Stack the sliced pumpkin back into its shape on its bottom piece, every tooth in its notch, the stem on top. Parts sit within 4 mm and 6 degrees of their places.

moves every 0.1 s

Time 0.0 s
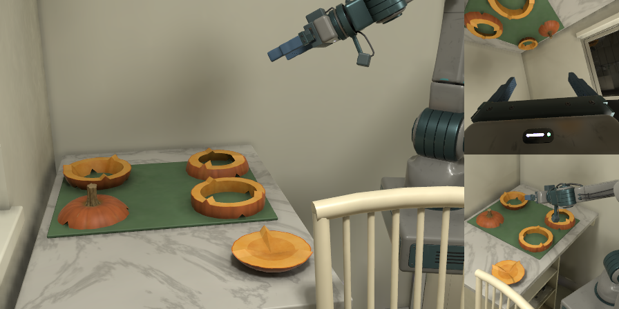C519 R521552546417550525464487408110e633509591

hold
B505500505
B518500517
B534501532
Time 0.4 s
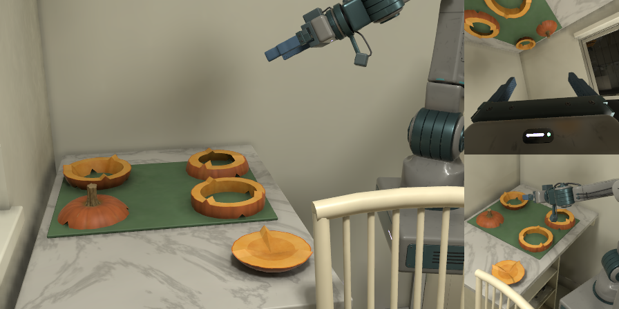C519 R519552544417550524466487407110e630509592

B543502541
B542502540
R501500499 B530501528
B514500512
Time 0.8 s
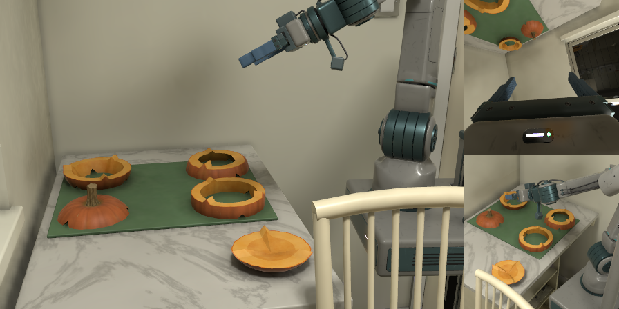C519 R505553532415550514476487404110e611509592

hold
R502498501
hold
hold
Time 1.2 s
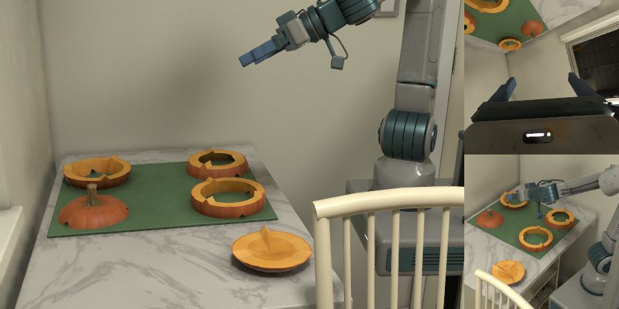C519 R505552532415550514477487404110e610509592

hold
R495504504500503499500
R489510508498507499500
R480518513493515498500
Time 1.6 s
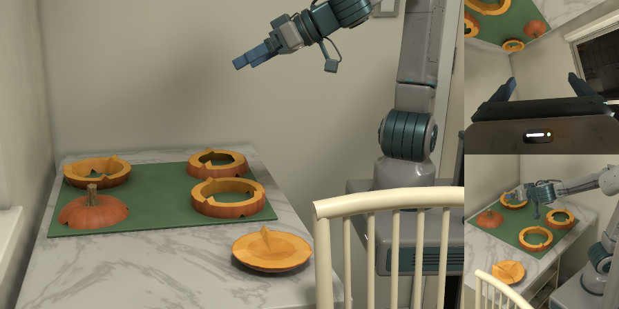C519 R501555534416551519469485406110e609508589

R475524518487523497500
R473526518481528498500
R476524517477531500500
R479522516476532503500
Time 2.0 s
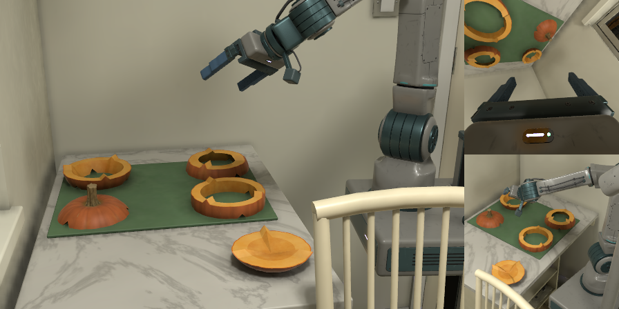C519 R491566542430561536434462436110e601506575

R481521514476533505494
R481520513476534506500
R481520513477534507489
R481520513478534508500
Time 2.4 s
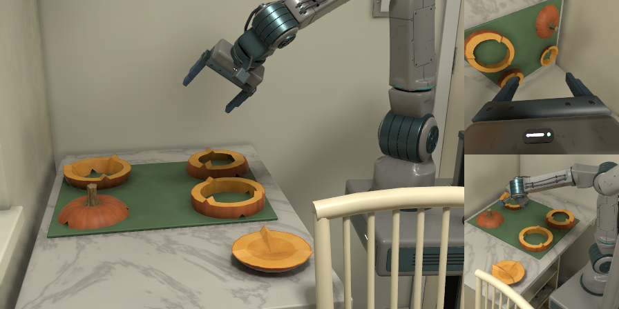C519 R482575548444569546420441492099e591506562

R482520513479535509494
R481520513481536510500
R481520512482537512493
R481520512484537513500e472512474
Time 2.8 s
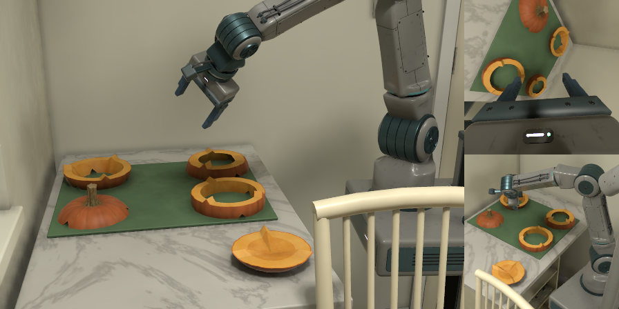C519 R475582553458575551437435543086e579510552

R481520513485537514493e472514474
R480520512485537515500
R480520513486538515492
R480520513488538516500
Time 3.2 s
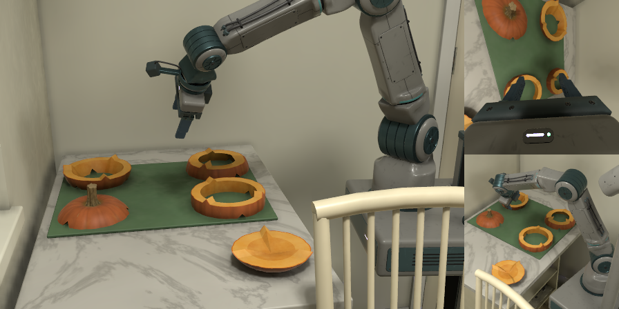C519 R466592559473579555495442581071e566516542

R480520512489538517493
R480520512489538518500
R479520513490539519494
R479520513491539519500
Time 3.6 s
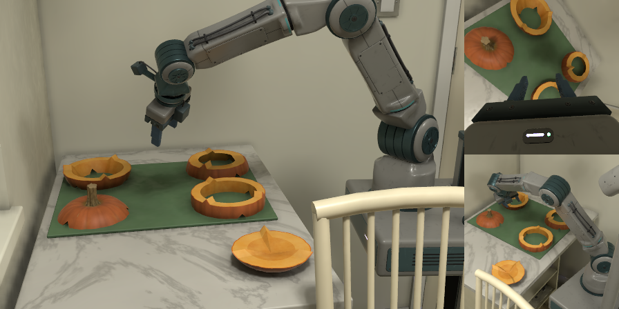C519 R457601564483581556556461573058e553525535

R478520512491538520495
R478519513492538521500
R478519513492538521496
R478519513492538521500
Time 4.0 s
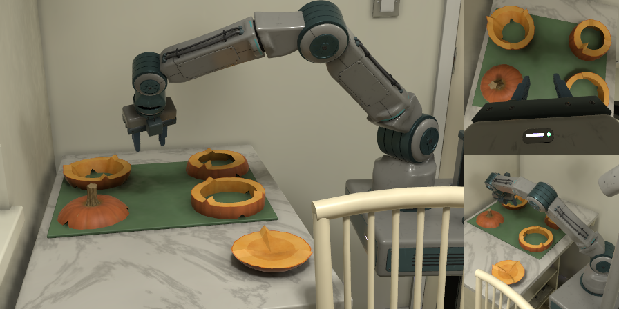C519 R448609570490584554595492531049e540537531

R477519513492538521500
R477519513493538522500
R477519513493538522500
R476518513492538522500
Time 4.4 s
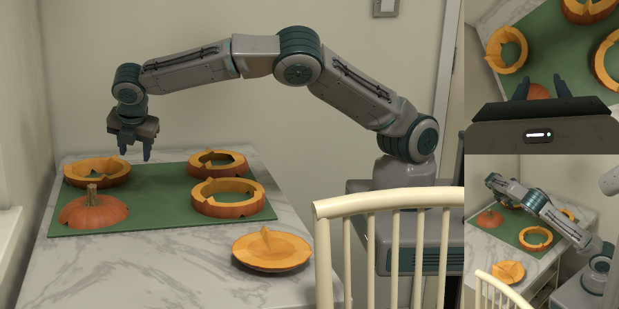C519 R438618575492586550593524474049e529549532

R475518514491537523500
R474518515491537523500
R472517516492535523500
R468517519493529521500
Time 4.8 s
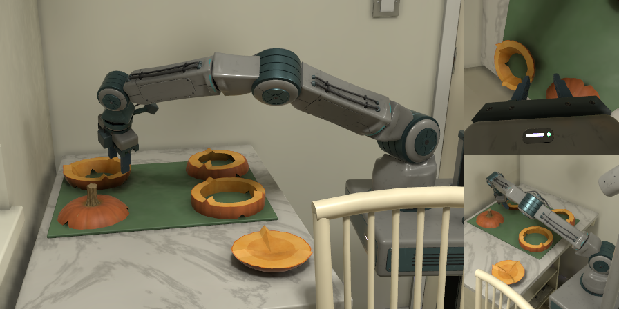C519 R427624581489588545560542432049e520560537

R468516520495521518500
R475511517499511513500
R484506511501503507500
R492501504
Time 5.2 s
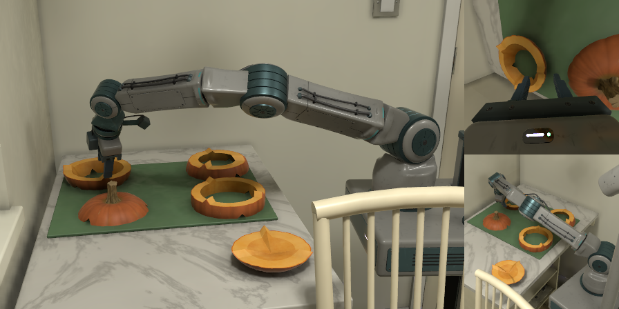C519 R416630588480587545536550421049e514569543

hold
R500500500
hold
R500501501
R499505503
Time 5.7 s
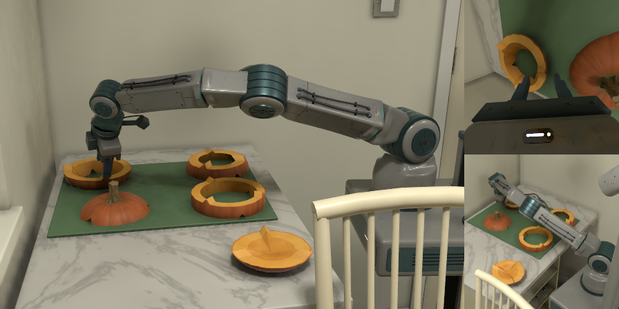C519 R416630588480587545536550421049e514569544

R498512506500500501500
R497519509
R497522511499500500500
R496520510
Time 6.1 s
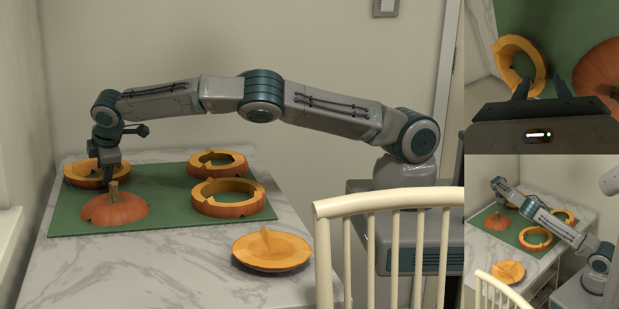C519 R415636591479587545536550421049e512573546

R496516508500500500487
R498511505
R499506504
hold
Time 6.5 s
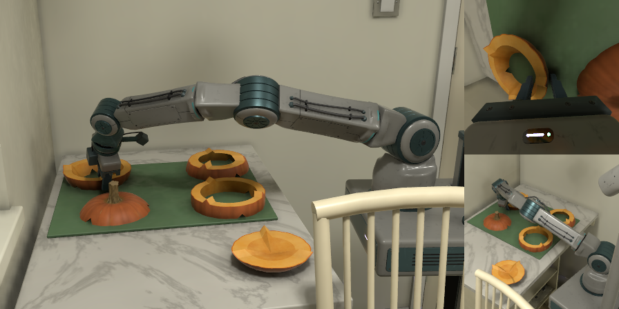C519 R414642594480587545536549421036e511576548

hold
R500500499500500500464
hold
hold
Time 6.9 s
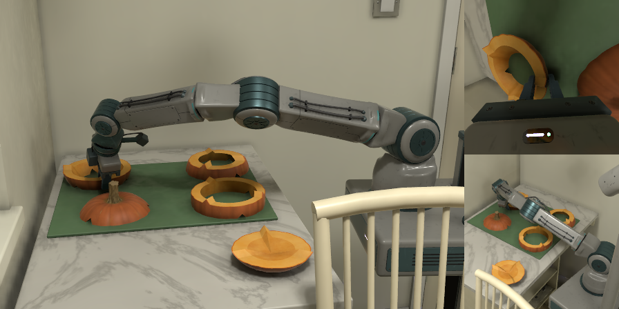C519 R414642594479587545536550421027e510576548

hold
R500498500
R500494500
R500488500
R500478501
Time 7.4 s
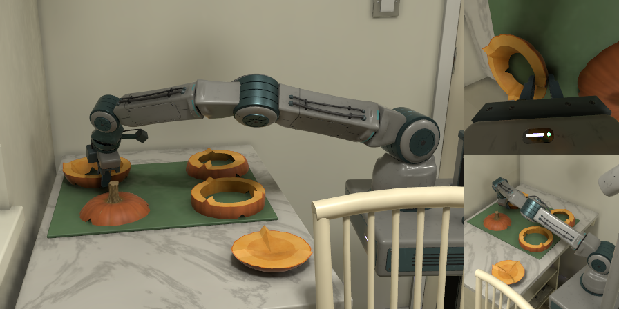C519 R414640594480588544536548420027e511575549

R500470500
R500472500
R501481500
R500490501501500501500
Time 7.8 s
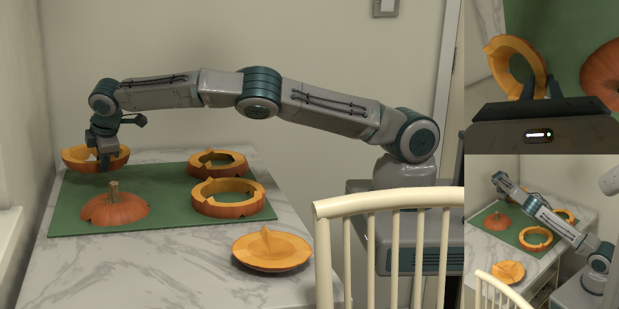C519 R414630594480587544536548420027e512571550

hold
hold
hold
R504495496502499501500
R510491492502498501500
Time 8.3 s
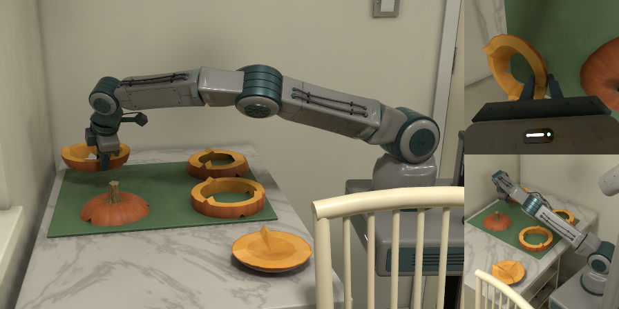C519 R414630594479587544536549421027e512570548

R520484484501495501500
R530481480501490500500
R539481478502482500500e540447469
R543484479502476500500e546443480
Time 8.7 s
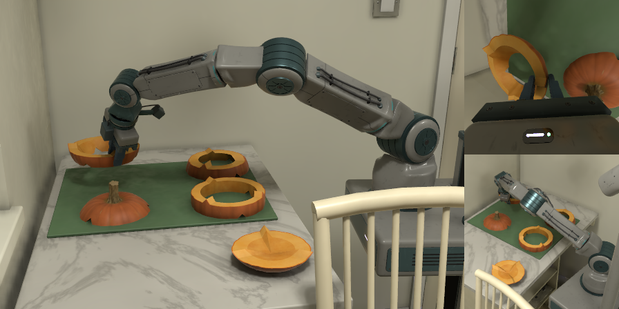C519 R426623586471587541549550428027e525552537

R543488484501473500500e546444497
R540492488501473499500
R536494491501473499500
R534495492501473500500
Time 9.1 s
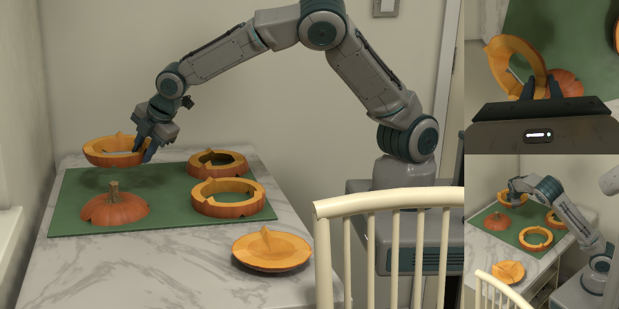C519 R443619580458587526574550455027e544529541

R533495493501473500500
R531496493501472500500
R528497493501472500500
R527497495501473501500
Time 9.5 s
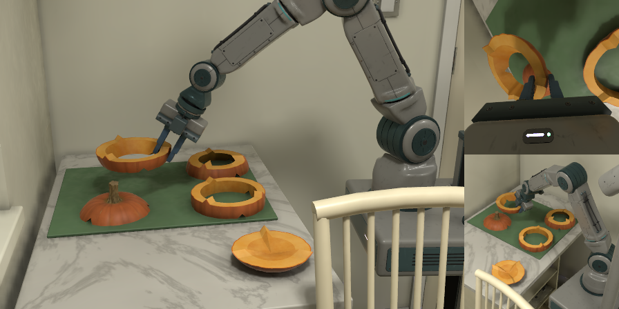C519 R456618576451587507587549490027e557517558

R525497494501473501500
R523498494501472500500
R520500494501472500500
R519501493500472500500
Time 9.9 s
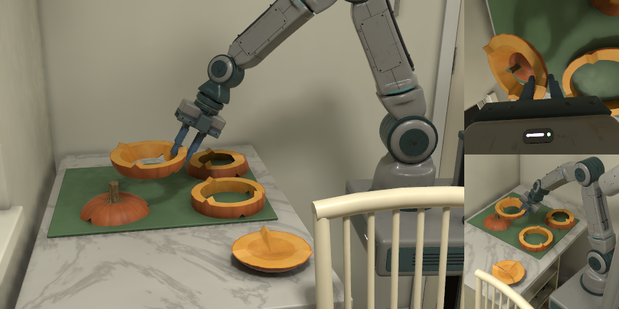C519 R467618574453587488583549527027e564513572

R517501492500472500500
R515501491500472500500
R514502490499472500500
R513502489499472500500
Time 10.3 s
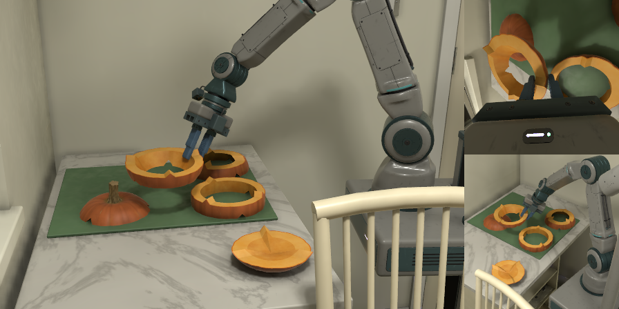C519 R473619570461588472568548556027e565513579

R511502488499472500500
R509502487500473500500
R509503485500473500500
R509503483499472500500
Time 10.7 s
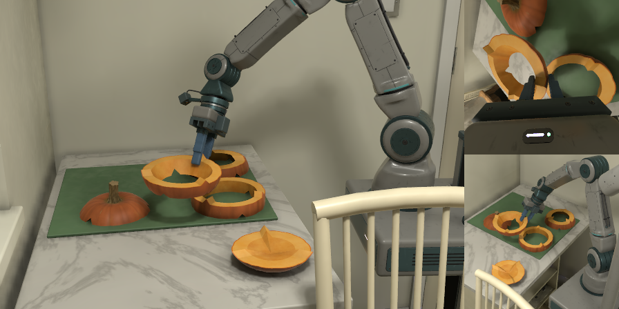C519 R478620565477588459539547579027e561515582

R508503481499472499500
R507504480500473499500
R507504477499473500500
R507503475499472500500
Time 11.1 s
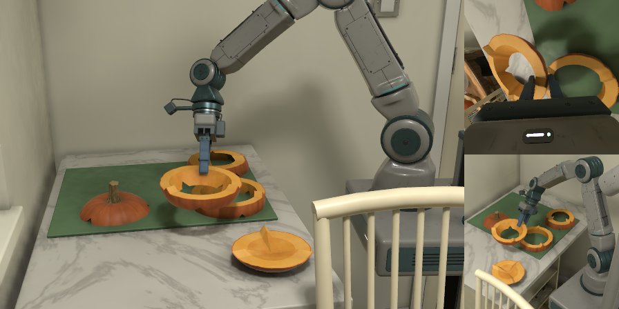C519 R482622556498589454503547588027e554519583

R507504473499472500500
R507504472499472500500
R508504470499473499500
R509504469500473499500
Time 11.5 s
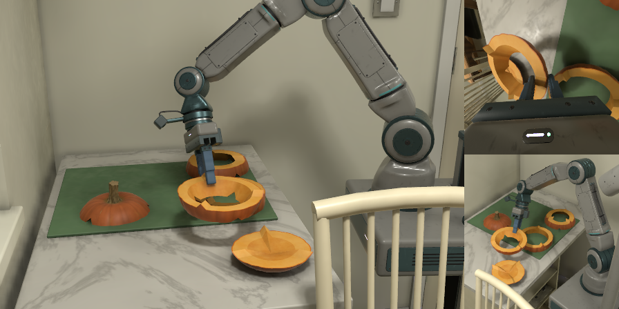C519 R485624545518588457466547582027e546523580

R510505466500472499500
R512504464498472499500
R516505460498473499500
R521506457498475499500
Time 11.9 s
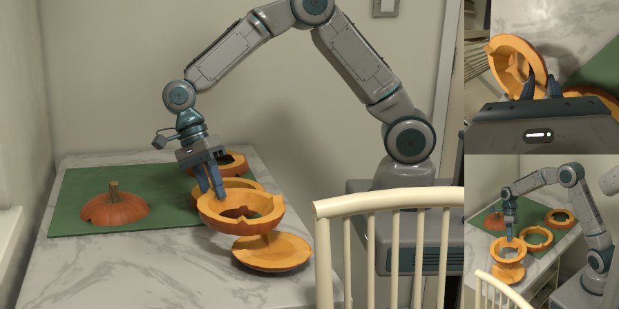C519 R490627528537588469433548557027e539528573

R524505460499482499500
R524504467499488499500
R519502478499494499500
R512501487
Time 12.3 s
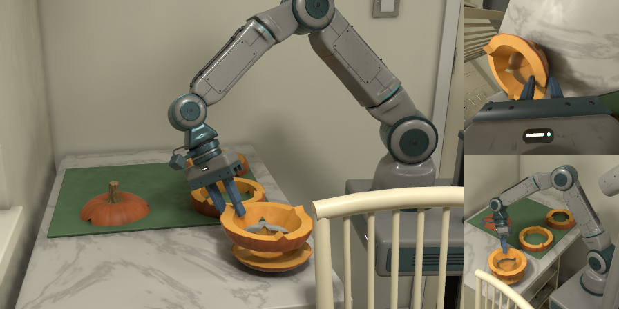C519 R500630513542588477423548542027e538529566

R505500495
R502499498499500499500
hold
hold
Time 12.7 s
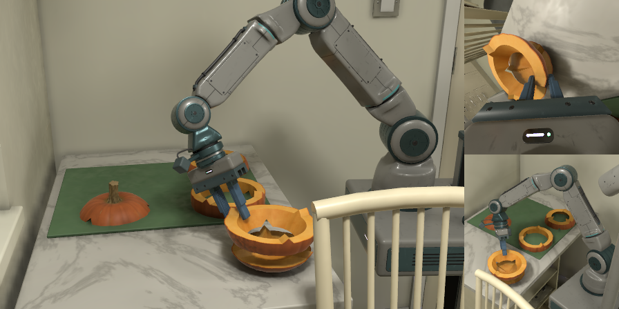C519 R501630512542588477423548542027e538529566

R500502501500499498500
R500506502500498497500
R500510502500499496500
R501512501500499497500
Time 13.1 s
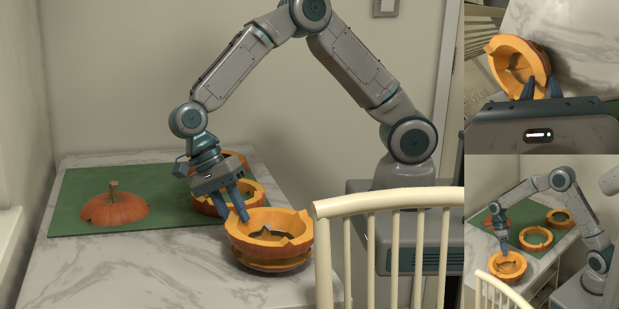C519 R501632512545587478423550540027e535531565

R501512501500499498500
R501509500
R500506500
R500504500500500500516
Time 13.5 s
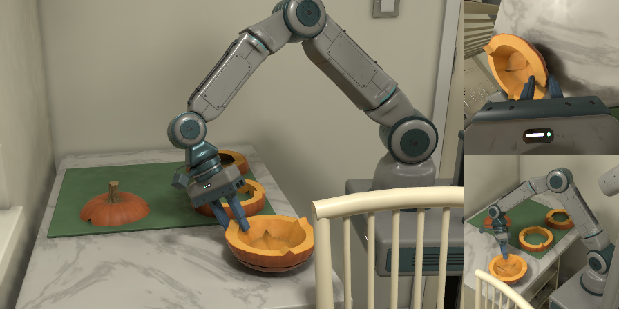C519 R502637512546586479424551540027e533534565

hold
hold
hold
hold
hold
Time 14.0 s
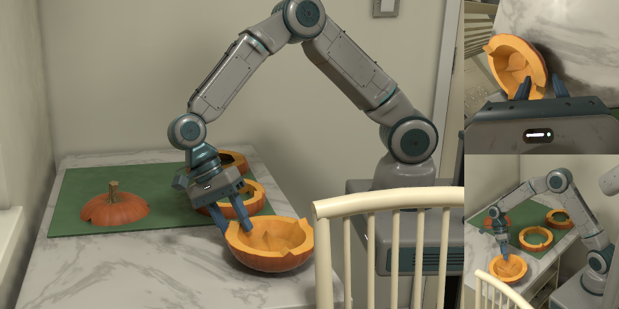C519 R502638512546586479424551540043e533534565

R499497501
R497493502
R494486503
R491481506
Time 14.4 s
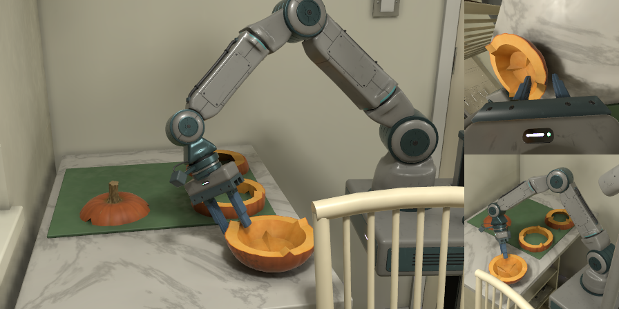C519 R500635513546586479424551540043e534533565

R491478513499503501500
R493479521498508502500
R498483529497516505500
R501488535496523508500
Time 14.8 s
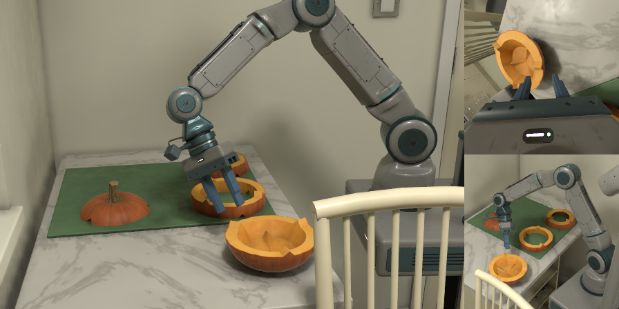C519 R497627519542587474426550545043e541527571

R503492538497528511500
R503495539498529511500
R504498540500529511500
R504499543503530511503
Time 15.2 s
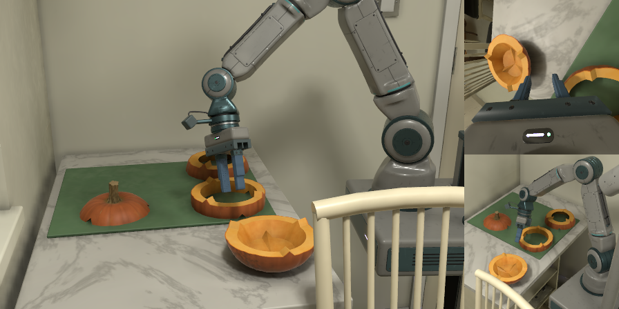C519 R498624536514590458443542571043e560515578

R506500545505531510500
R506501546507531508500
R507503548508531506500
R508504550510532505500
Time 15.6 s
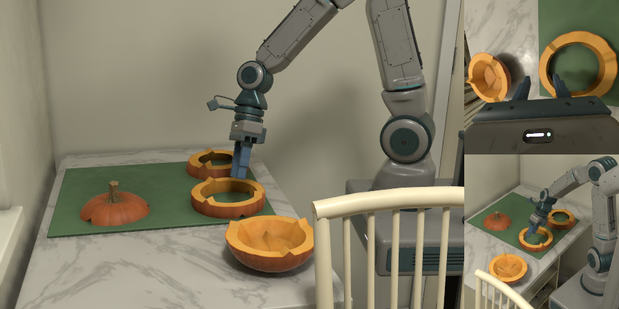C519 R501624555483593467477529593046e577509575

R509505551511532503500
R509507551510531500500
R508510549508527499500
R507510543506521498500
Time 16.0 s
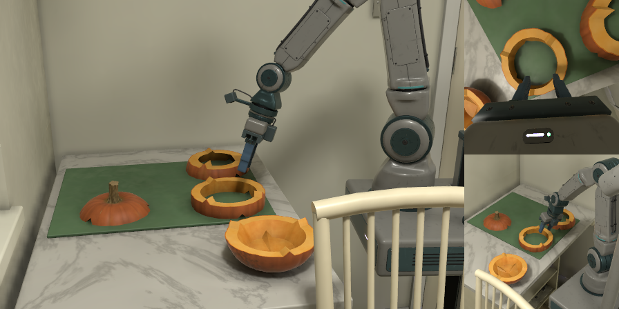C519 R505627577470595492521515597046e583507573

R505509531504512498500
R502507519
R501504509501501499500
hold
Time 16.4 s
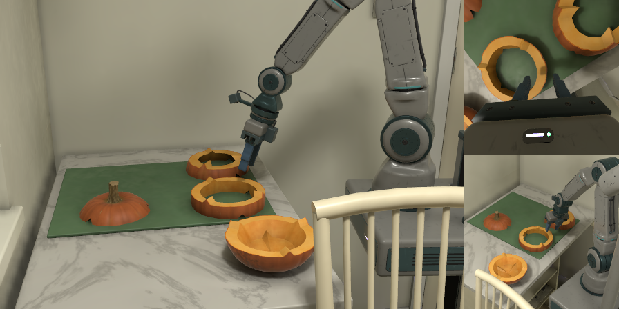C519 R507630589472596501536510593046e581508575

hold
R498507501
R495514502
R493522502
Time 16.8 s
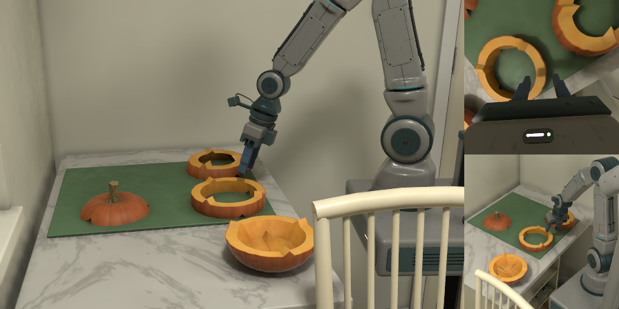C519 R506633589472596501536509593046e577509576

R492526502
R493524502499501501500
R494519501499501501489
R496512500500500500500
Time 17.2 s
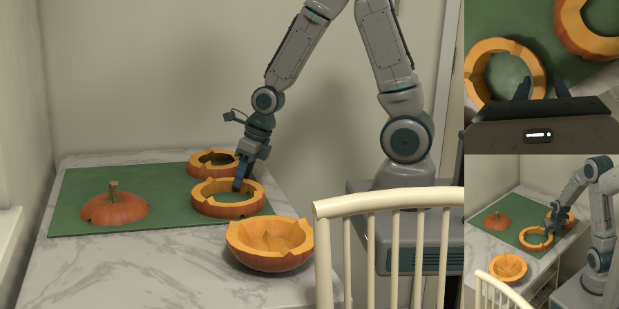C519 R503642590472596501537510592046e567512581

R497507499
R499503500
hold
hold
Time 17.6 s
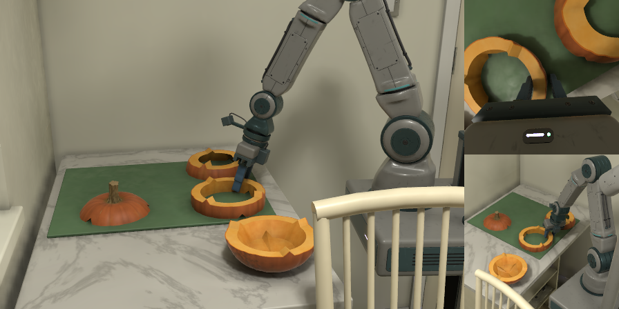C519 R502645590472596501537510592035e565513581

R500500500500500500465
hold
R500500500
hold
R500499500
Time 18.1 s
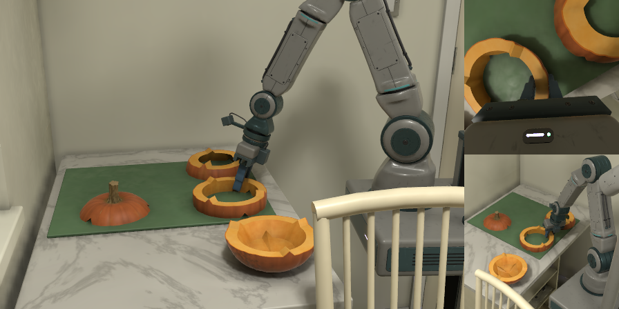C519 R502645590472596501537510592024e565513581

R500495500
R500489500
R500479499
R500472499
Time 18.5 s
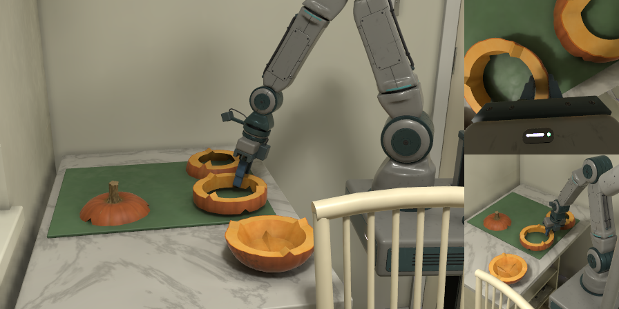C519 R502641590472596501537509593024e569512579

R500473499
R500481500
R500490500
hold
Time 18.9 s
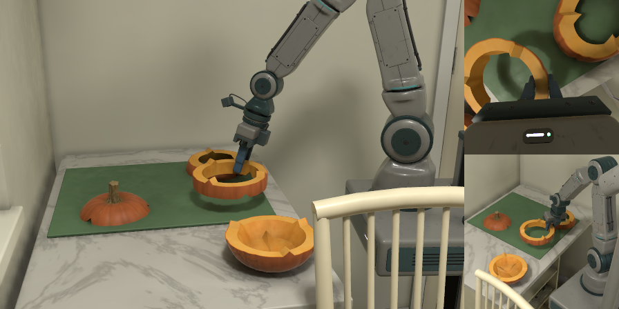C519 R502633590472596501537509592024e575509576

hold
R500500499499500501500
hold
R500499500
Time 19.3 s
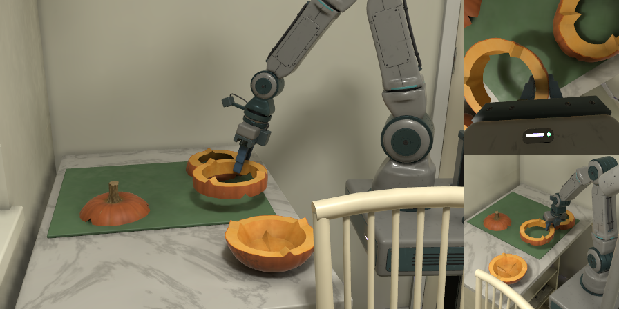C519 R502633590472596501537510592024e576509576

R500498499
R500494495499499500500
R501489490499497500500
R499483482499490501500
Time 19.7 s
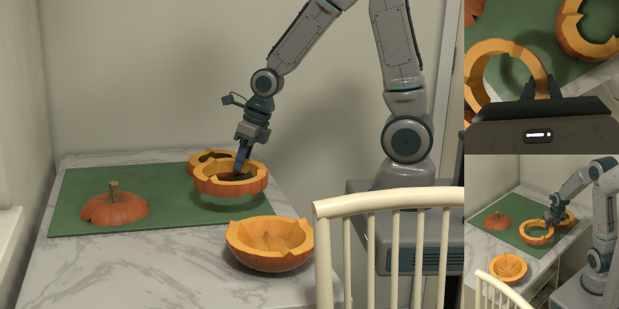C519 R502630588472596501535510593024e577509575

R496481475499482501500
R493483471499476500500
R490486469499473500500
R490489466499471501500
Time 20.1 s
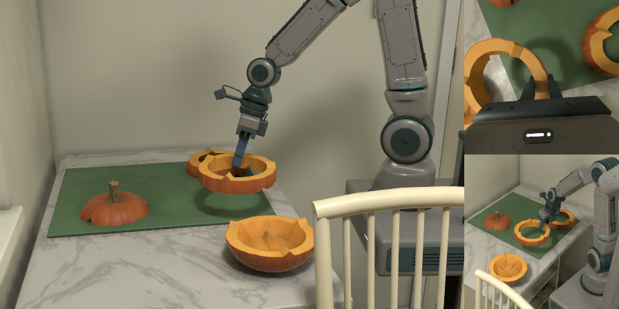C519 R499623576473596491502510599024e581508574

R491492463499471501500
R491494460499471501500
R492495458499471500500
R493497457499472500500
